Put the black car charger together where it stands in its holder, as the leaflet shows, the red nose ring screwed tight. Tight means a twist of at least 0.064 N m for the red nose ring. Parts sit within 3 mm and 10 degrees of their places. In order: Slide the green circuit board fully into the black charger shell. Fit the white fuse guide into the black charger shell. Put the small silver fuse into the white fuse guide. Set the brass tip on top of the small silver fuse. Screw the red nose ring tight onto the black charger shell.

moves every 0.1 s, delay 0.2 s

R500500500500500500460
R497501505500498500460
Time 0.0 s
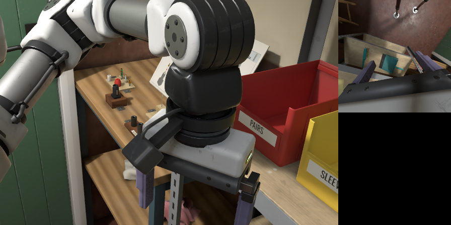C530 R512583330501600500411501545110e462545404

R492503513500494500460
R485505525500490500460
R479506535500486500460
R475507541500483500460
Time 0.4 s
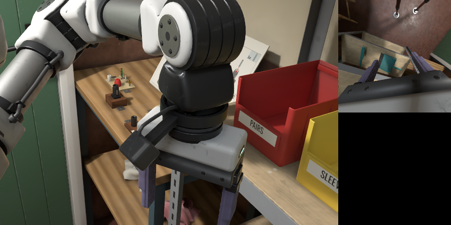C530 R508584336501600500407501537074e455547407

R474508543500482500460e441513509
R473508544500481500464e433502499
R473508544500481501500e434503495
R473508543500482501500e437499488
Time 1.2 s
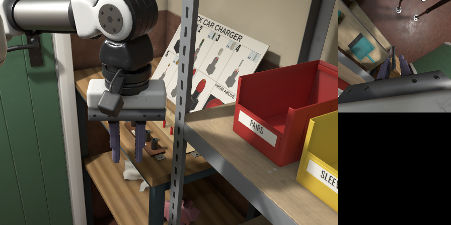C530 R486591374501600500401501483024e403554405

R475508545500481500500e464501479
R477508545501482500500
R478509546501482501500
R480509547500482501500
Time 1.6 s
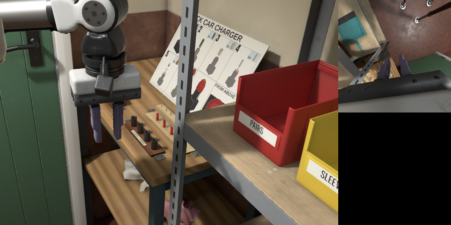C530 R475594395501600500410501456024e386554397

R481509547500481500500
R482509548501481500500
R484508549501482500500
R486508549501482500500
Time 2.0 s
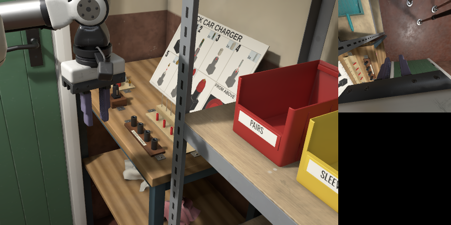C530 R466598416500600499426500433024e380558393

R488509549500482501500
R489509550500482501500
R491509550501481500500
R492509549501482500500
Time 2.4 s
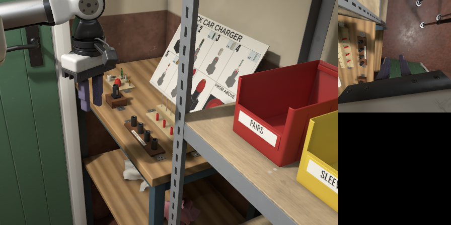C530 R460602437500600499447499415024e382559395

R493509548501483500500
R495507540501486500500
R498505529501489501500
R500503517501494501500
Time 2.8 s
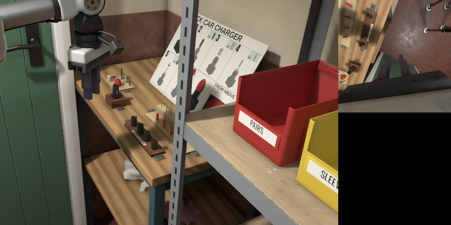C530 R456606458500600499471499404024e388561400

R501501507501498500500
hold
hold
hold
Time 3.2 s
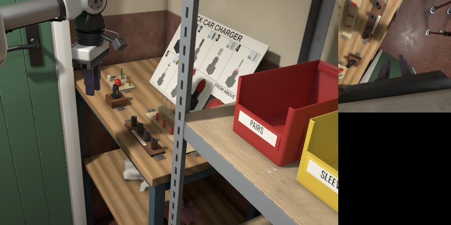C530 R456606462500600500476500403024e390561401

hold
B501500500
B506503500
B515509500
B525515500
B535520500
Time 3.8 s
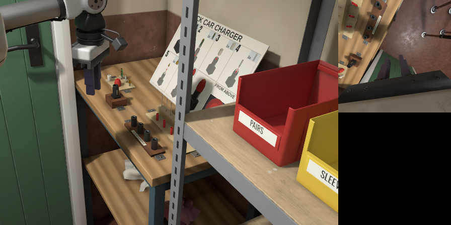C530 R457606463500600500476500403024e390561405

B543524500
B549527500
B553530500
B556531500
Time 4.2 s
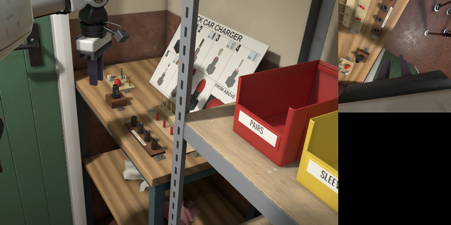C530 R456606482500600500476500403024e389561425

B557532500
B556531500
B553530499
B548527499
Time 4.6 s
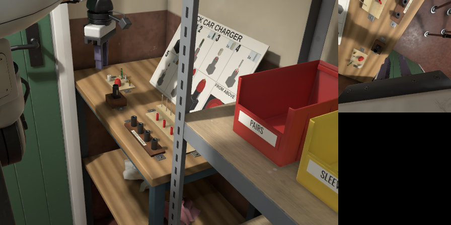C530 R455606511500600500476500403024e388561454

B542524500
B534519500
B526514500
B516509500
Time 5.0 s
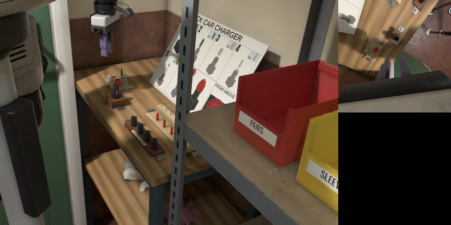C530 R454607534500600500476500403024e388561475

B506504500
hold
hold
hold
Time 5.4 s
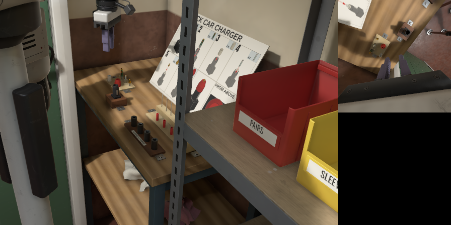C530 R454607541500600500476500403024e388561480

hold
hold
hold
R502506508500494500500
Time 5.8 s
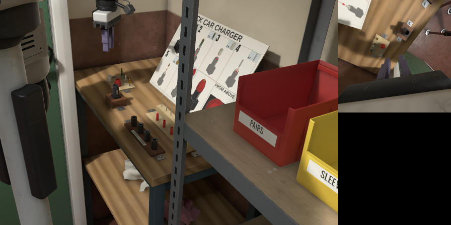C530 R454606541500600500476500403024e387561480

R504513517500488500500
R505518522500484500500
R506519525500482501500
R506520526500481501500
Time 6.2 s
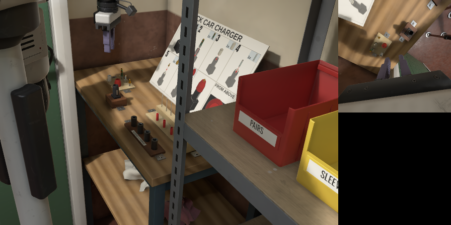C530 R455610545500600500488500401024e392563483

R506521526501481500500
R506520527501481500500
R506520527501481500500
R506522525500481500500
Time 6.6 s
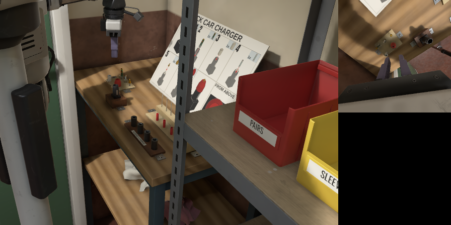C530 R457619557500600500517500401024e402567488

R505523524500482501500
R504520520501484501500
R503516515501487500500
R502509508501493500500
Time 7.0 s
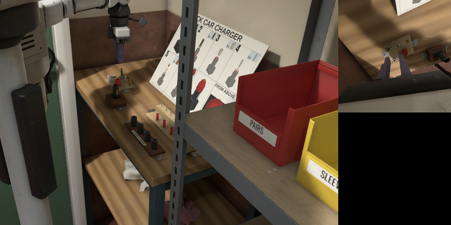C530 R460628568500600499543499410024e413573492

R501503503
R500500501
hold
R500501500
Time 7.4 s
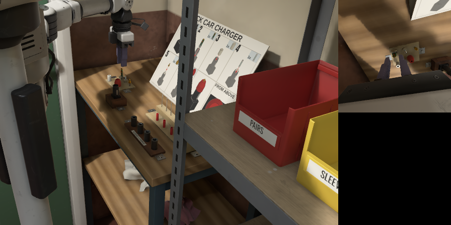C530 R461631571500600500551500414024e416574493

R499507500
R498513500
R499513500
R500510499
R500507499
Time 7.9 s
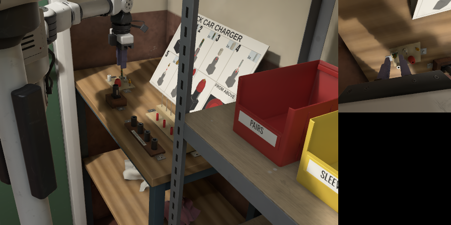C530 R460635571500600500551500414024e415576493

R500505500
hold
hold
R500500500500500500484
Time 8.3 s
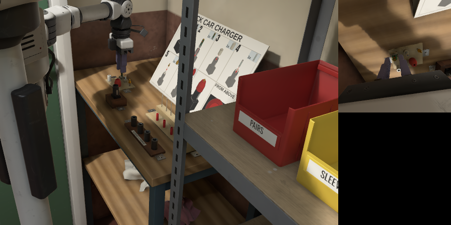C530 R460638571500600500551500414024e415577493

hold
hold
hold
hold
hold
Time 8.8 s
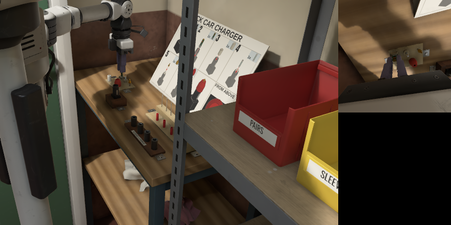C530 R460638571500600500551500414012e415577493

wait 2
R500496500
R500490500
R500481500
R500473500
R500465496
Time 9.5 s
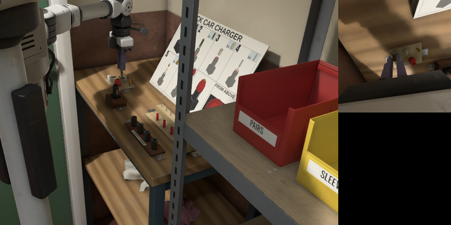C530 R460633571500600500551500414012e415575492

R501460490
R501462478
R501469466
R502482456
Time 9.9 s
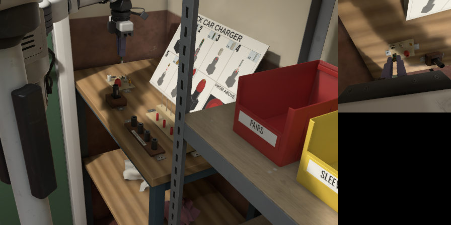C530 R461617566500600501551501414012e410566491

R502493451
R502499449
R503501449
R503503451
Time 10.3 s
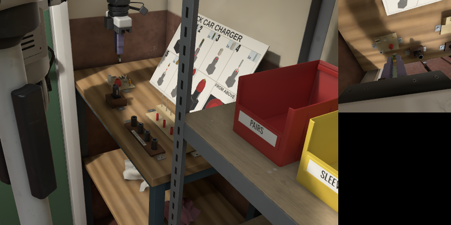C530 R461613545499600501551501414012e395561484

R502505455
R502507465
R502507477
R501505489
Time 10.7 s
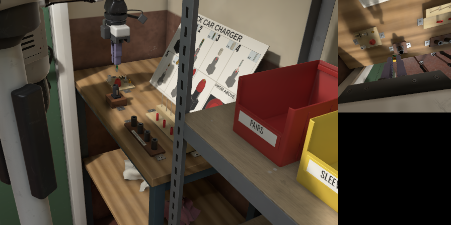C530 R462615526499600500551501414012e385560479

R500502496
hold
hold
hold
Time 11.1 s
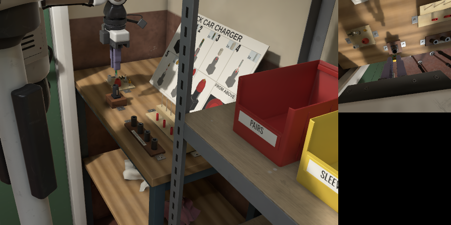C530 R462616523500600500551500414012e384561478

R500502500
R499504500
R499505499
R500506500
R500506500
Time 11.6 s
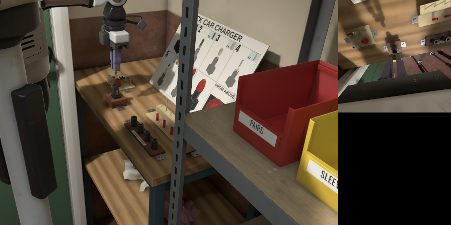C530 R462617523500600500551500414012e384561478

R500505500
R500505500
R500505500
R500505500
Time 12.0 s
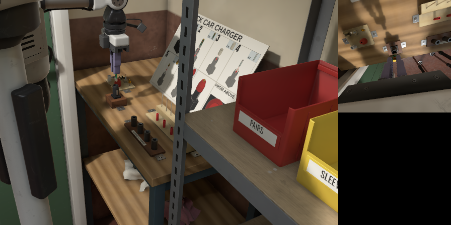C530 R462620523500600500551500414012e384562478

R500505500
R500505500
R500505500
R500504500
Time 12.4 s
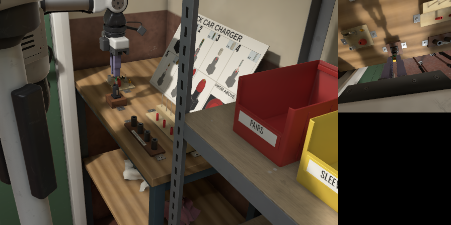C530 R462622523500600500551500414012e383563478

R500504500
R500504500
R500505500
R500505500
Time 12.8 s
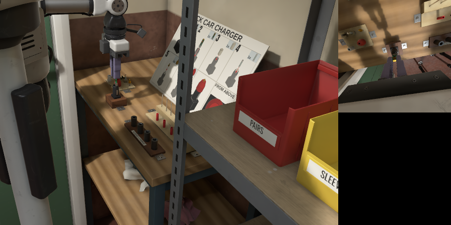C530 R462624523500600500551500414012e383564478

R500505500
R500505500
R501506500
R500506500
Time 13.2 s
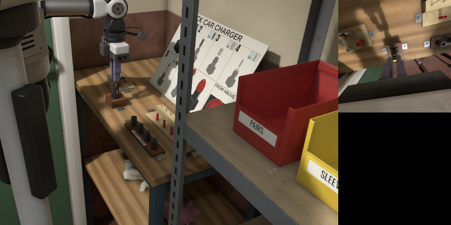C530 R462626523500600500551500414012e383565479

R500505500
R500505500
R500506500
R500505500
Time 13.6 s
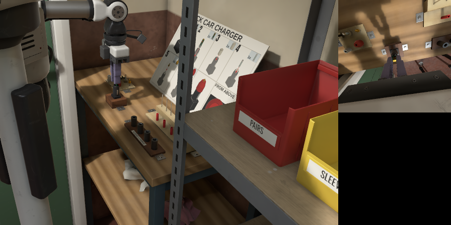C530 R462628523500600500551500414012e383566479

R500504500
R500503500
R501503500501500499510
R501502500500500500504e499504500
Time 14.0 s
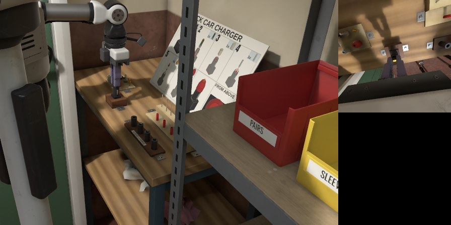C530 R462630523500600500551500414012e383567479

R501502500500500500500e500505501
hold
hold
hold
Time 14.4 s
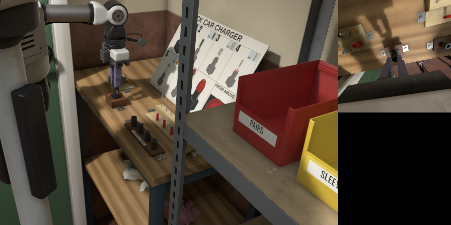C530 R462630523500600500551500414016e383568479

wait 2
R499495500
R499490502500500500508
R495488515
R491490529
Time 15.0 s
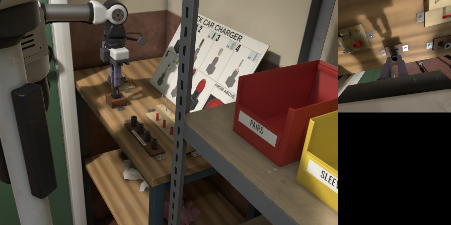C530 R462628524500600500551500414016e383568479

R488497540499500500500
R487504545
R486509547
R485512547
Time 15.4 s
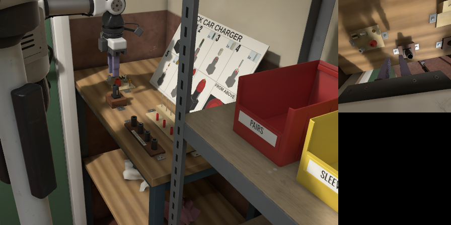C530 R457627540500600499551499414024e388568482

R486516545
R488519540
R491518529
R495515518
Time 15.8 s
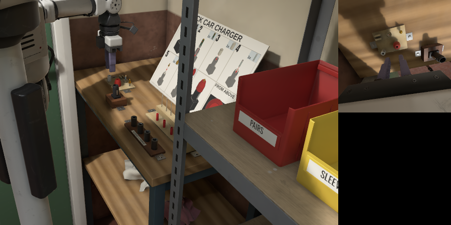C530 R451633559500600499551499414024e397573487

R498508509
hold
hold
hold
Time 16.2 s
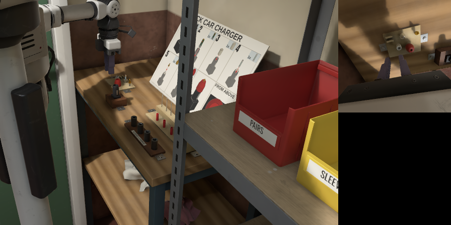C530 R450637564500600500551500414024e401575488

R503500499500492500500
R507500499500485500500
R509500499500483500500
R509500499500483500500
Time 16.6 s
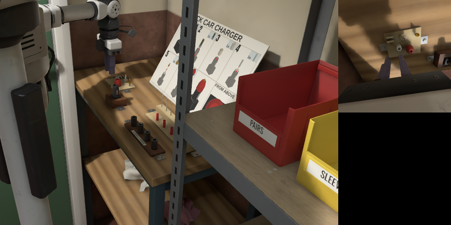C530 R451637564500600500560500420024e401575489

R508500499500483500500
R508500499500483500500
R508500499500483501500
R508501499500484501500
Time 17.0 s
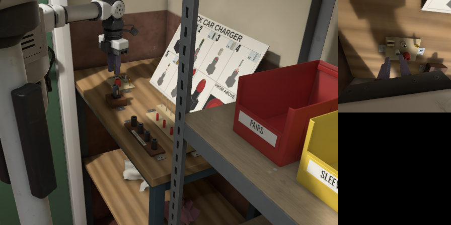C530 R455637563500600500579500439024e403575489

R505507500500490500500
R501512500
R500512500
R500509500
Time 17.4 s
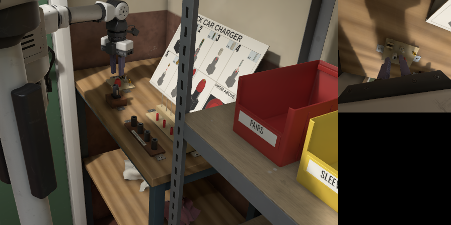C530 R457639563500600500588500452024e405576490

hold
hold
R500500500500500500486
hold
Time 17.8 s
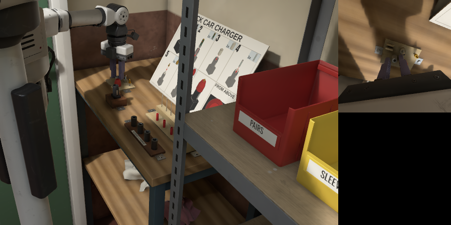C530 R457642563500600500587500452024e405577490

hold
hold
hold
hold
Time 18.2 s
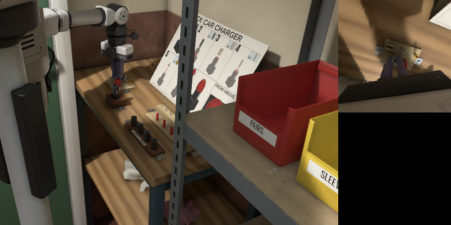C530 R457642563500600500588500452013e405577490

R500496500
R500490500
R499481500
R500473499
R501466492
R502463483
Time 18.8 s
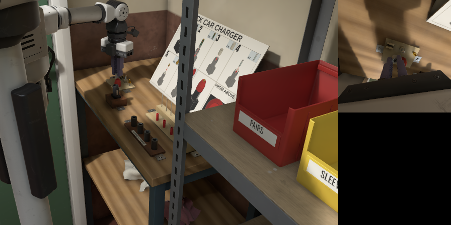C530 R457636563500600500588500452013e404573490

R503470470
R505480459500500500500
R506490453
R507497450
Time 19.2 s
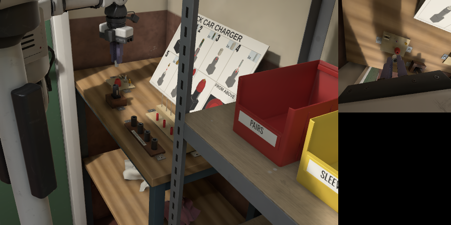C530 R458622553500600500587500452013e396565485

R507502451
R506506455e481502489
R505507466
R503507477
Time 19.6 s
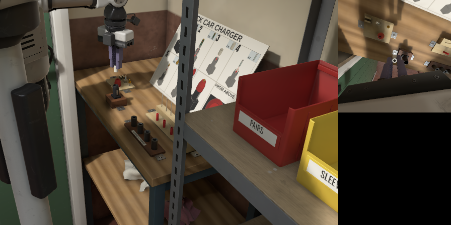C530 R461621532500600501587501451013e385563480

R502505488
hold
hold
hold
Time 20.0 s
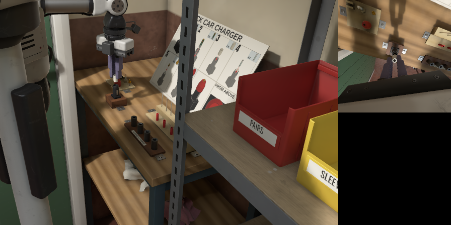C530 R462623523500600500588500452013e383564478

R500501500
R500504500
R500505500
R500505500
R500505500
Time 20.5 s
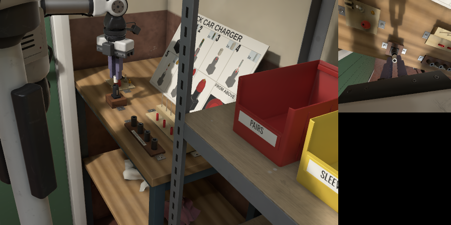C530 R462625523500600500587500452013e383565478

R500504500
R500504500
R500504500
R500505500
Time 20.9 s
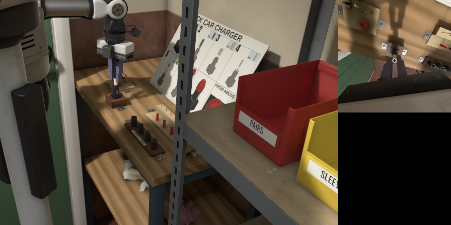C530 R462626523500600500587500452013e383565479

R500506500
R500506500
R500505500
R500504500
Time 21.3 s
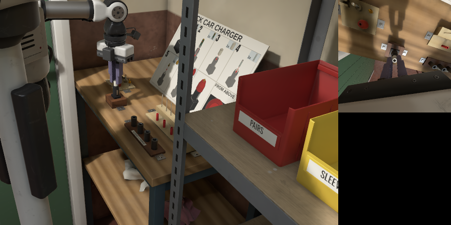C530 R462629523500600500587500452013e383567479

R500503500
hold
hold
R500500500500500500511
